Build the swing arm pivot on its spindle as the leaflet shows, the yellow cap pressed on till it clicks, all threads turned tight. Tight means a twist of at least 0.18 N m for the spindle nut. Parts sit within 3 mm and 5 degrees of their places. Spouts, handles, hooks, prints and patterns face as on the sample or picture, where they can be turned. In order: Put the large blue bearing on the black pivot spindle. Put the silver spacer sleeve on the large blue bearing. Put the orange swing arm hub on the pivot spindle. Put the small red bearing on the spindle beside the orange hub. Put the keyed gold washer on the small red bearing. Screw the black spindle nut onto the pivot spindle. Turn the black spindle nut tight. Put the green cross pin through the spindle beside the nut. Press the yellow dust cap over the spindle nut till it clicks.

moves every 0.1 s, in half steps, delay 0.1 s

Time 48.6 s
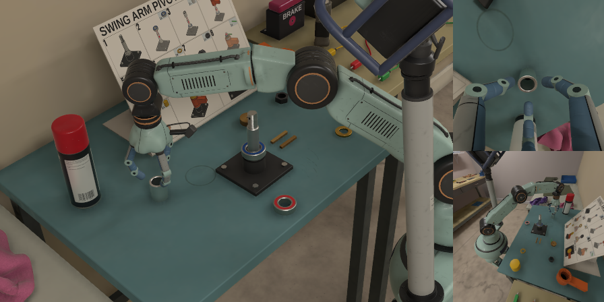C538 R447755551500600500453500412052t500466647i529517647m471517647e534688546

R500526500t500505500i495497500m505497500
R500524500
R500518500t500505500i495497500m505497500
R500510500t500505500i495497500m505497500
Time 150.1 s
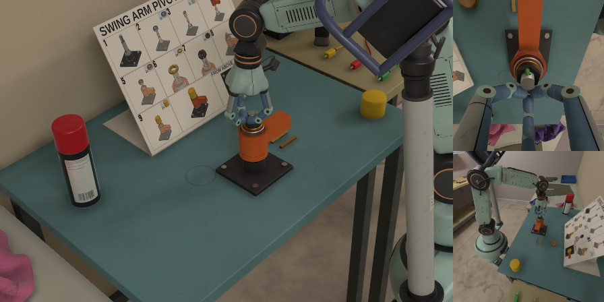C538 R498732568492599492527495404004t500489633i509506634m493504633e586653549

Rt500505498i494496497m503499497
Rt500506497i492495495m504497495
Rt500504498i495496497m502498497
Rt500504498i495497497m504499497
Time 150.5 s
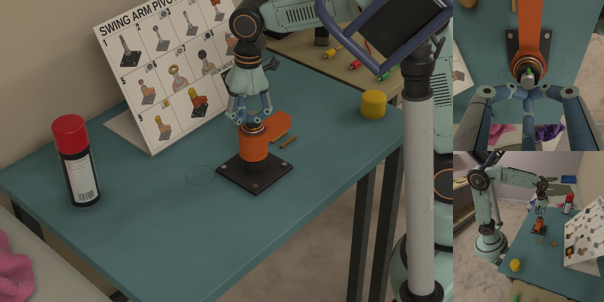C538 R498732568492599492527495404000t500491632i507504632m494502632e586653549

Rt500503499i497498498m503500498
Rt500502499m502500499
hold
hold
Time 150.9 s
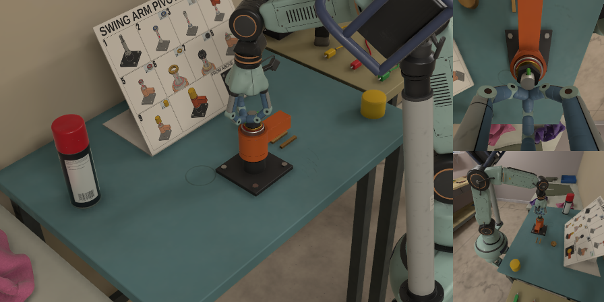C538 R498732568492599492527495404000t500492632i507504632m494503632e586653549

R502502502
R502502502498500500500
R502502502m503499498
R502502502t500503499i496497498m504499498
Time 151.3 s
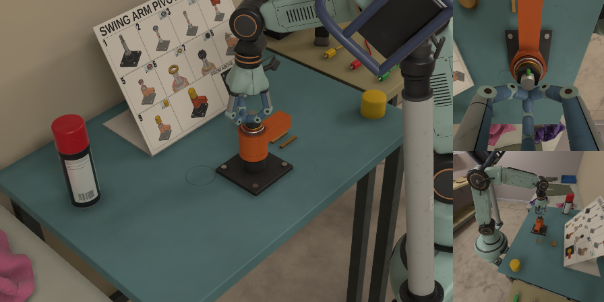C538 R498732568492599492527494404000t500492632i507504632m494503632e586653549

Rt500503498
Rt500501499i498499498m502500498
Rt500496500i503501500m497503500
Rt500494501i506503501m494505501
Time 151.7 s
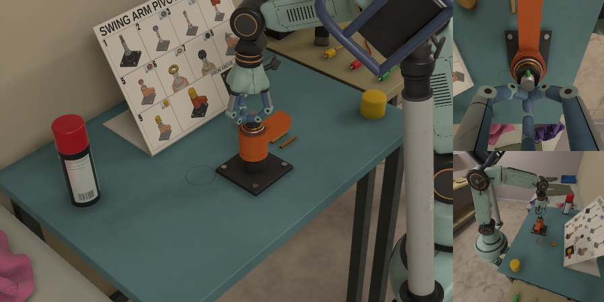C538 R498732569492599491527494404000t500492632i507504632m493503632e586653549

Rt500494501m494504501
Ri506503502
hold
Ri501501500
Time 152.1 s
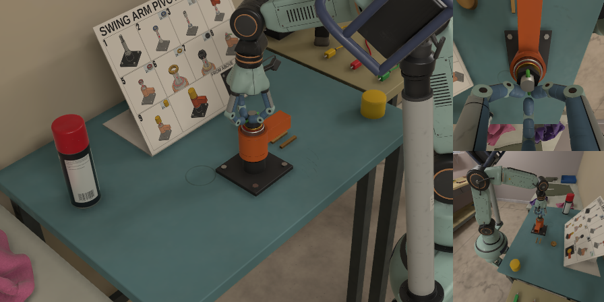C538 R498732569492599491527494404012t500485633i512507632m488507632e586653549

hold
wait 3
R500486498t500488500i510505500m490506500
R496472496502500500500t500481503i521511508m479512508
R487464489504500498500t500477511i525514514m475514514
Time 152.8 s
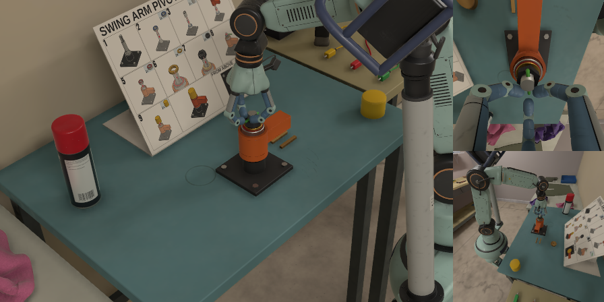C538 R498730568492599491527494404026t500478633i518510633m482510633e587653549

R480464479506500494500t500480513
R478472478508500493500
R481482481506500494500t500495503
R489490491
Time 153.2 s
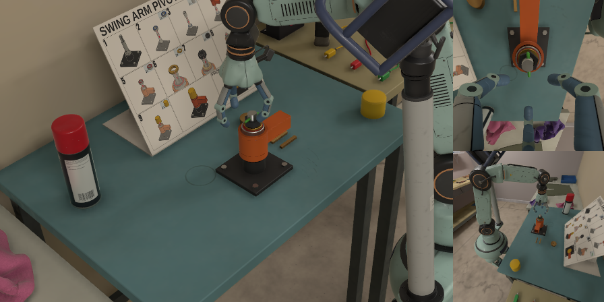C538 R495724565495600495527497404074t500455646i539522646m461522646e584654548

hold
Rt500499500
R502500500
R502502500t500505496i495497495m505497495
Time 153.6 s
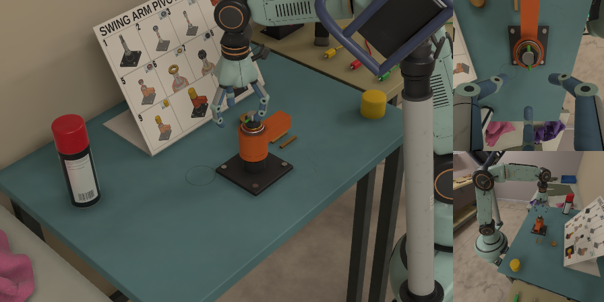C538 R493722564497600496527497404075t500454646i540523646m460523646e582654548

R509508509498500504500t500510492i490494489m510494489
R517516517494500506500t500512488i488494487m511494487
R522518520492500507500t500512490i490494491m510494491
R519516519494500506500t500508494i491495496m510495496
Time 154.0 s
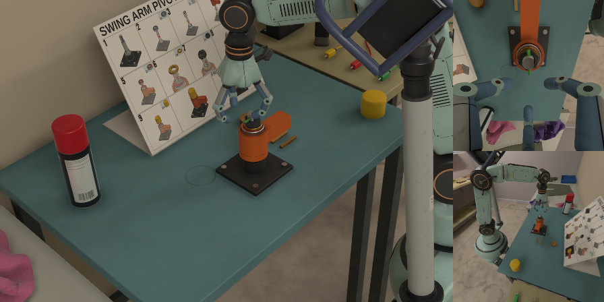C538 R495724565494600494527496404053t500464638i530517636m470517636e584653548

R511510511t500505498i491494499m509495499
Rt500503500i489494500m511494500
Rt500504500i494497500m504497500
Rt500505500i495497500m504497500
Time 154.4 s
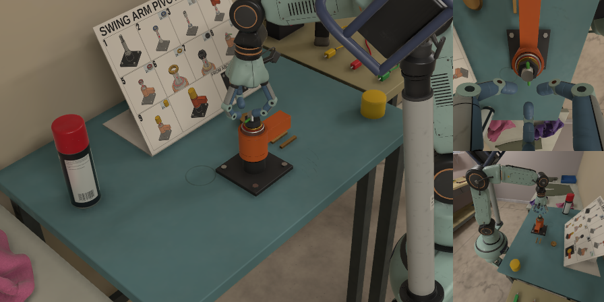C538 R498726568491599492527494404030t500473633i518510633m482511633e587653549

Rt500506500i497498500m503498500
Rt500505500
Rt500505500
Rt500505500
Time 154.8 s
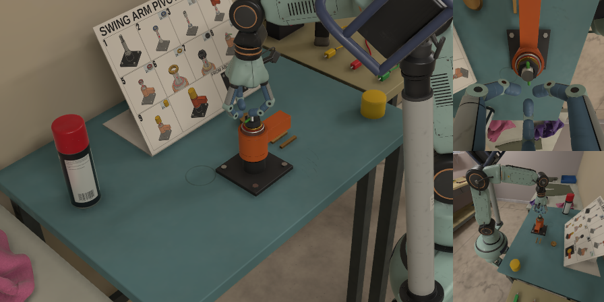C538 R498726568491599492527495404019t500479633i513508633m486508633e587653549

Rt500501499i498499499m502499499
Rt500502498i496497497m505497497
Rt500502500i501500500m501500500
Ri502501501m499501501
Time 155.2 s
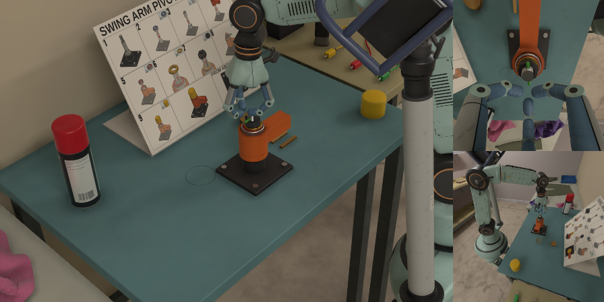C538 R498726568491599492527495404013t500483632i511506632m488506632e587653549

hold
hold
R500504500
R500508500
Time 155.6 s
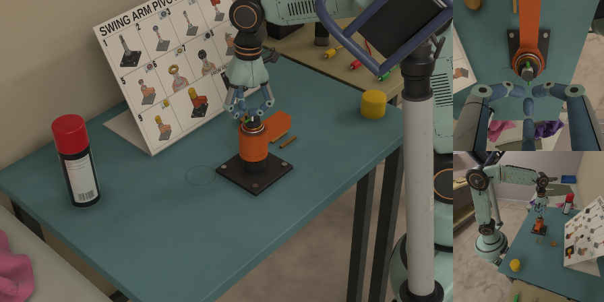C538 R498726568491599492527495404013t500485633i513507633m488507633e587653549

R500510500
R500510500
R500510500
R500510500
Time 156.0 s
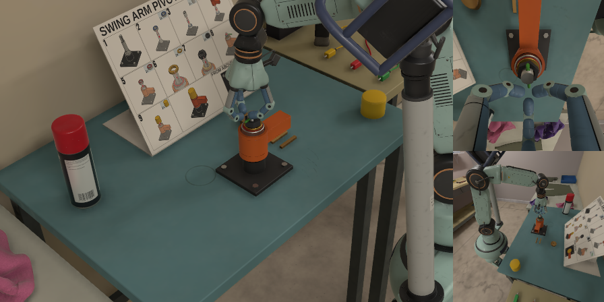C538 R498728568491599492527495404013t500485633i513507633m487507633e587653549

R500510500
R500510500498500500500
R500510500
R500510500
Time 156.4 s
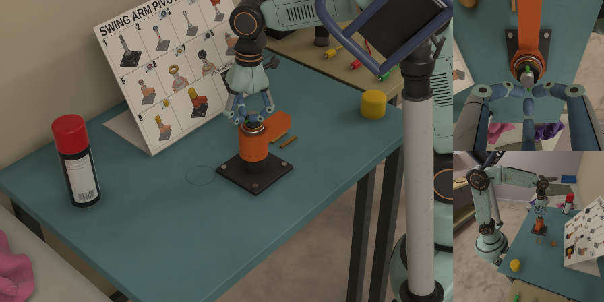C538 R498731568491599491527494404013t500485633i513507633m487507633e587653549

hold
hold
hold
Rt500505500i496498500m504497500
hold
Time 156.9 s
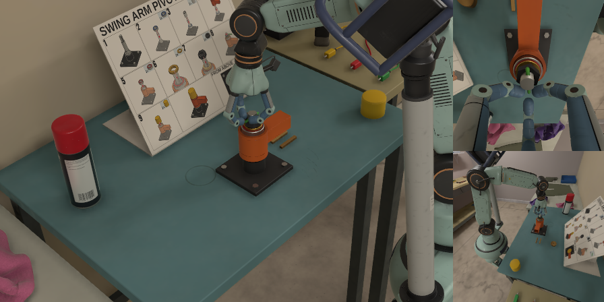C538 R498732568491599491527494404013t500485633i513507633m487507633e586653549

Rt500505500i495498500m505497500
Rt500505500i495498500m505498500
Rt500500499i500500499m505498500
Rt500501499i498498498m501499499
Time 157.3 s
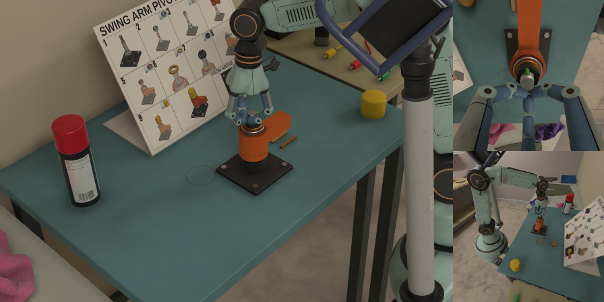C538 R498732568491599491527494404003t500491634i509507634m493504633e586653549

Rt500503497i495496495m503498496
Rt500506496i493495495m505497495
Rt500507496i492494494m505497495
hold
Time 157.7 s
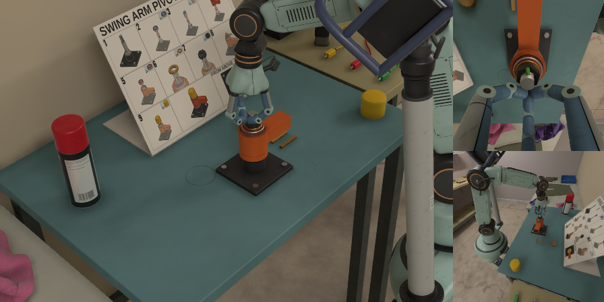C538 R498732568491599491527494404002t500490633i509507633m495503631e586653549

Rt500506496
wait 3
R500500502
R500502504
R502502504
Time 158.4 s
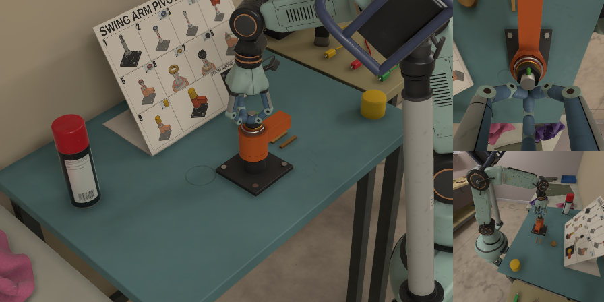C538 R498732568491599491527494404001t500490633i509507633m496503631e586653549

R502500502
Rt500504497i495494496m503498497
Rt500502499i498498499m501499499
Rt500499500i501501500m499501500
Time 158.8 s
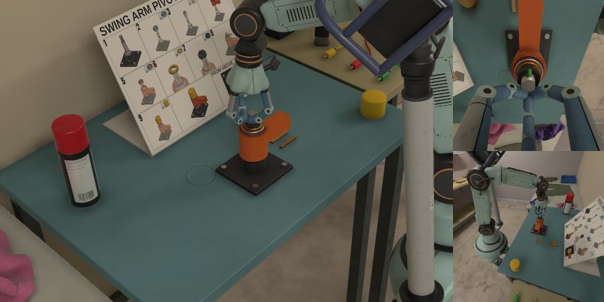C538 R498732569491599491527494404001t500490633i508507633m495503631e586653549

Rt500497500i503502500m497502500
Rt500494500i505503500m494503500
Ri503501500m494503501
Rt500498500i502499500
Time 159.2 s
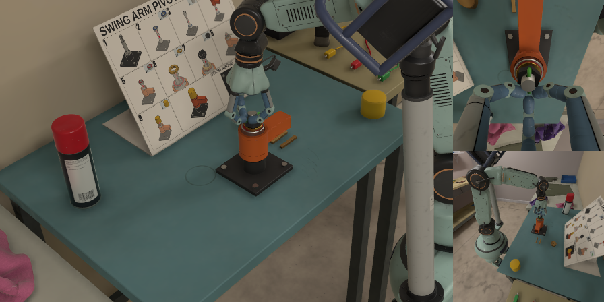C538 R498732569491599491527494404010t500486633i512509633m491505631e586653549

Rm497502501
Rm498501501
hold
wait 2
R500486500502500498500t500488500i510505499m490506500
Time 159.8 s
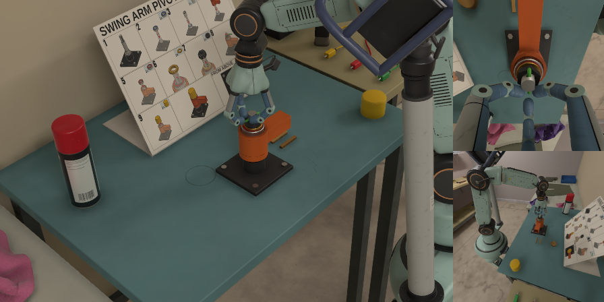C538 R498732569491599491527494404014t500485633i513508633m487507632e586653549

R496472496t500481503i520511507m480512508
R487466487504500498500t500478511i522513513m477513513
R480464479506500494500t500481512i517510511m482510511
R480472477508500493500i510506506m490506506
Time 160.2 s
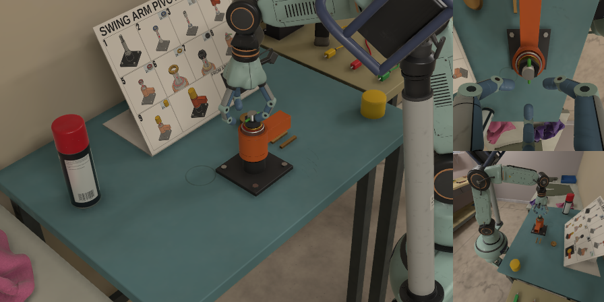C538 R496726567493600494527495404059t500464641i533519643m467519643e586653549

R483482481506500496500
R491490491
hold
R500500500t500498500
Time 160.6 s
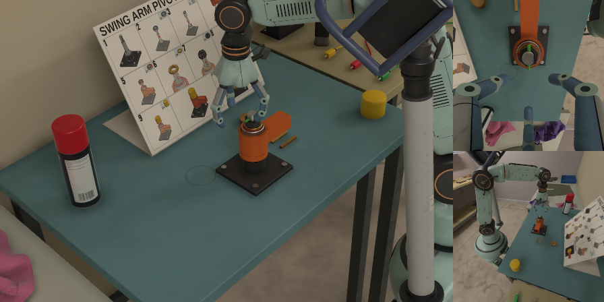C538 R493722564496600497527498404075t500456646i540523646m460523646e582654548

hold
R500498500
R502484502
R508468505502502500500
R525464516504504500500
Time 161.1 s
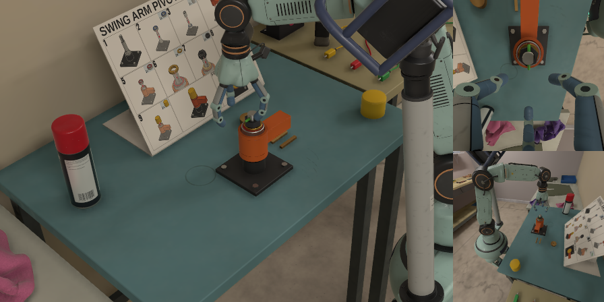C538 R494721564497600496527497404076t500454646i540523646m460523646e582654548

R548472530504508500500
R572494545506510500500
R586516556508512501500
R593528561508514501500
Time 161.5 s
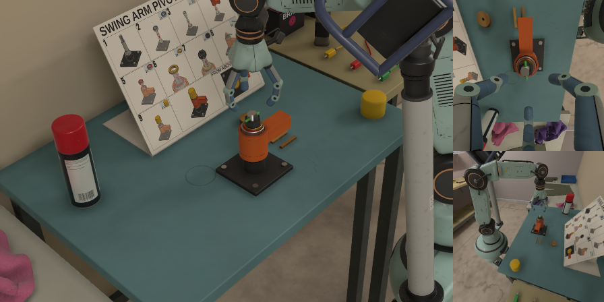C538 R503716570496600500522501402076t500454646i540523646m460523646e591652547

R595530563510514501500
R595530561510514499500
R597532563510514499500
R597532563510514501500
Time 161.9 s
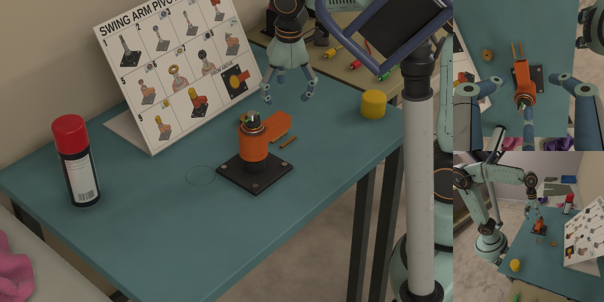C538 R524722584495600507511507401076t500454646i540523646m460523646e606649542

R597530563508514501500
R595530563506516498500
R593530563502516494500
R593530565495514490500
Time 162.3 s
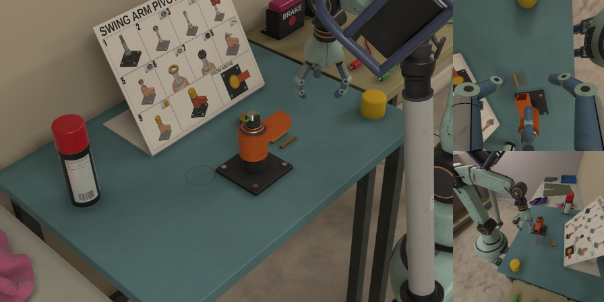C538 R545729598495599512500512401076t500454646i540523646m460523646e613649533

R593530565491514489500
R595532567494514494500
R593534565498514500500
R587540562502514504500
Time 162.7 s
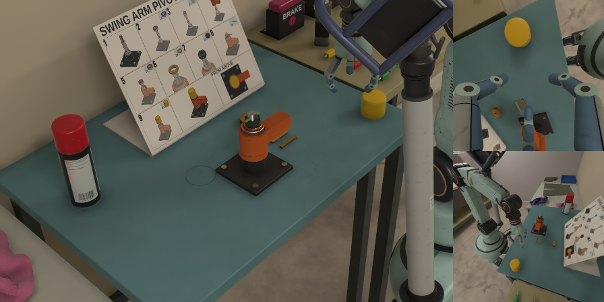C538 R566735612501600508490508401076t500454646i540523646m460523646e606649533

R575548560502512504500
R552556550498508502500
R529560540494504498500
R510548525490502497500
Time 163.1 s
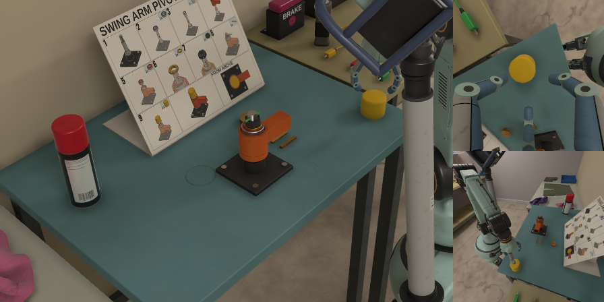C538 R583746625498600507481507402076t500454646i540523646m460523646e600650540

R503532516490500495500
R500514506494500496500
hold
hold
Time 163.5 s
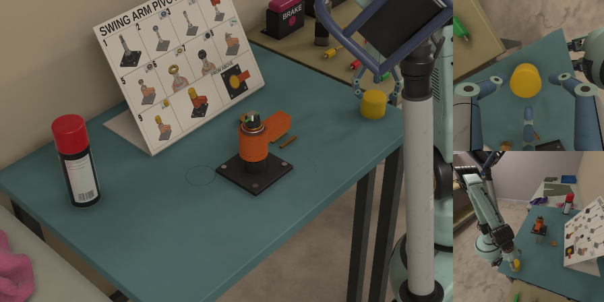C538 R584753628500600500481500402076t500454646i540523646m460523646e598651551

R498506504
R495516508
R496524506
R498528502
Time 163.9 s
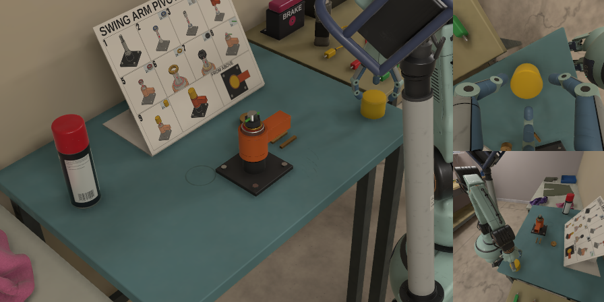C538 R584755629500600500480500402076t500454646i540523646m460523646e598651552

R500530500
R500530500t500505497i496497497m504497497
R500524500
R500518500t500506494i495497494m505497494
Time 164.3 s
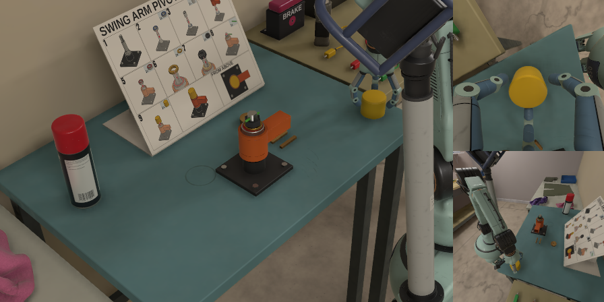C538 R584761629501600500480500402073t500455646i539522646m461522646e597652556

R500510500t500505494i496498494m504498494
Rt500505494i496498494m504498494
Rt500504498i499500500m501499500
Rt500506501i492495500m509495500
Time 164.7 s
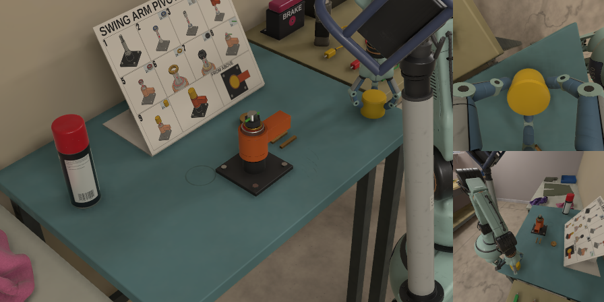C538 R584764629501600500480500402061t500462639i533519639m467520639e596653557

Rt500512499i483490496m517490496
Rt500516496i478487491m522487491
Rt500517494
hold
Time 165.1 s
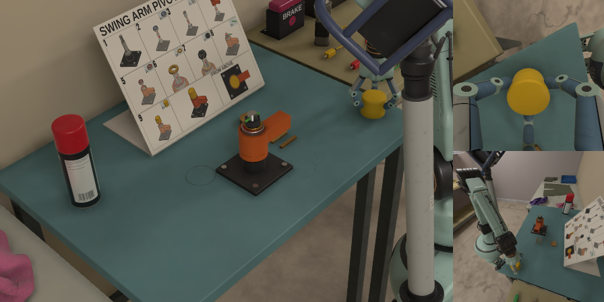C538 R584764629501600500480500402058t500463641i532518640m468519640e596652557

R500498500i480489492
R498486500
R494470496
R483454487
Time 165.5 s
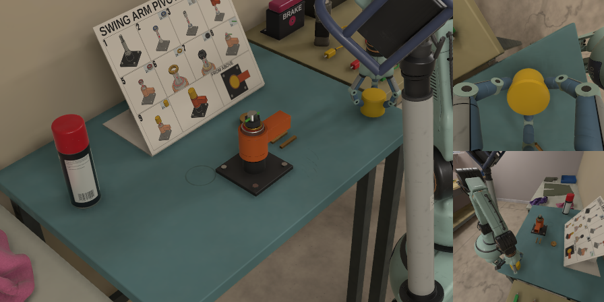C538 R583762629500600500480500402057t500463641i532518640m468519640e597652556

R468444478
R447440464
R430440449
R419440442
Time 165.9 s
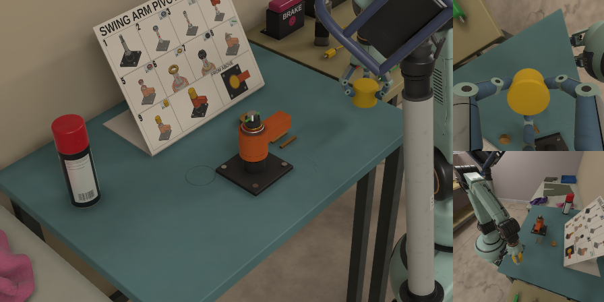C538 R574749623501600501480501402057t500463641i532518640m468519640e598650548

R415438440
R413438440
R413438440
R413436440
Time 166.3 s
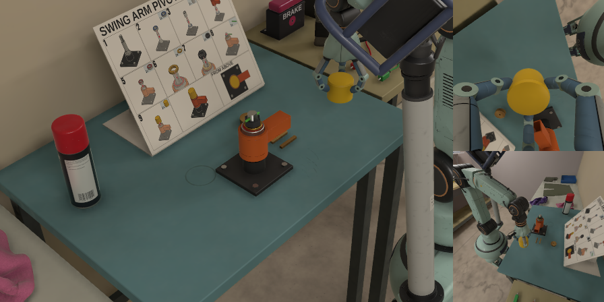C538 R553734608501600501480501402057t500463641i532518640m468519640e603649539

R413436440
R411436441
R411438441
R411440441498500502500
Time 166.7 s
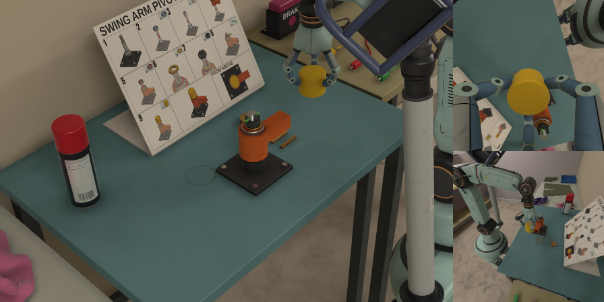C538 R536721596501600501481501402057t500463641i532518640m468519640e604649541

R409442439
R407458437
R407480437
R416506444t500517494m520487492
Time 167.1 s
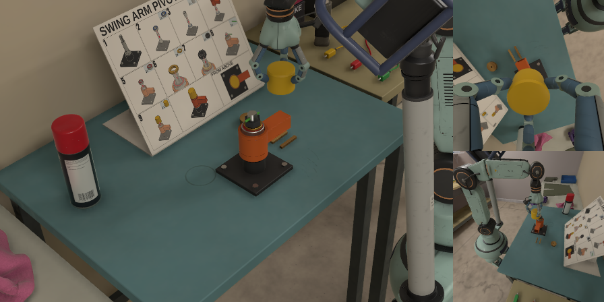C538 R517711582501600500481500402057t500463641i532518640m468519640e598650546

R433522457
R452526470
R468524478500500502500
R485514489
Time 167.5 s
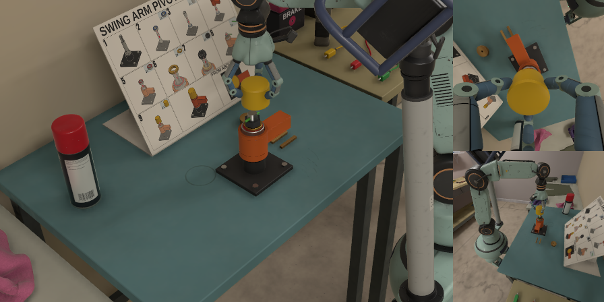C538 R503715574501600500481500402057t500463641i531518640m468518640e588652548

R496504496
hold
hold
R500508500
R500514500
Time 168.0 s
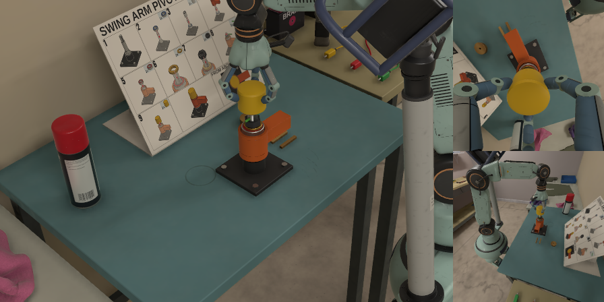C538 R502716573500600500481500402057t500463641i531518640m468518640e587653548

R500520500
R502524500
R502528500
R500532500
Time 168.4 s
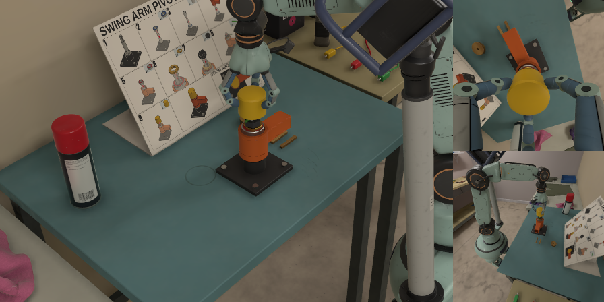C538 R502720573500600500481500402057t500463641i531518640m468518640e587653548

R500530500
R500528500
R500524500
R500520500
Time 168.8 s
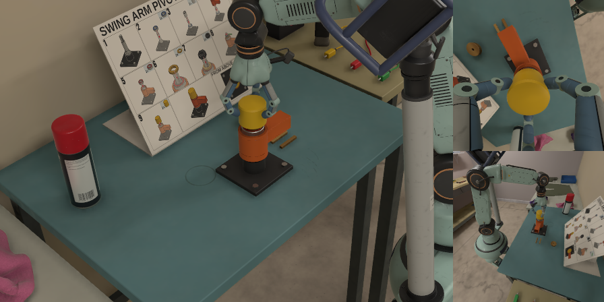C538 R502727573500600500481500402057t500463641i531518640m468518640e586653549

R500516500
R500512500
R500510500
R500508500
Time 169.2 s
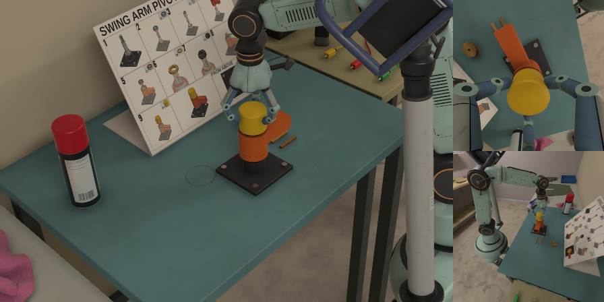C538 R502731572500600500480500402057t500463641i531518640m468518640e586653549

R500508500
R500510500
R500512500
R500516500
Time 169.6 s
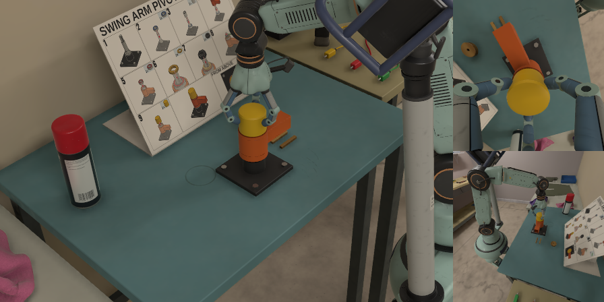C538 R502732573500600500480500402057t500463641i531518640m468518640e586653549

hold
hold
R500518500t500520493i477486490m525486489
R500520500t500527488i468481482m534481481
R500522500t500528487i467481481m535480480
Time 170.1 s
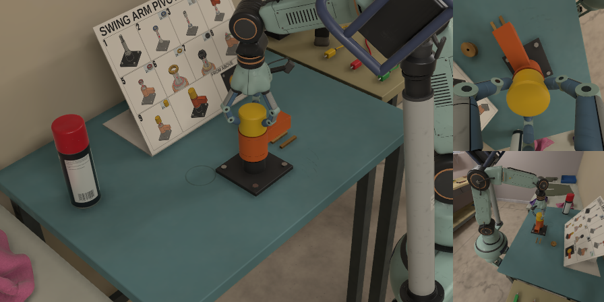C538 R502732573499600500480500402057t500463640i531518639m468518640e586653549

R500524500t500529487i467481481
R500524500
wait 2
R500516498498500498500
R500506498
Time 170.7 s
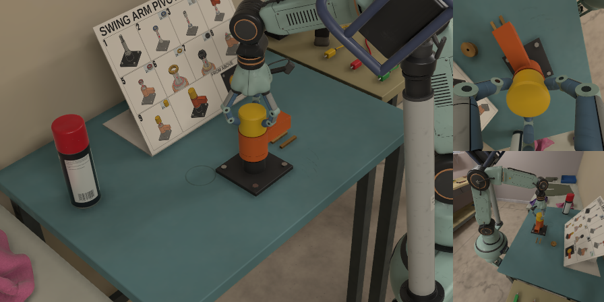C538 R502733573499600501480500402056t500464640i530518639m468518639e586653549

R500500500
R500496500
R500496500
hold
hold
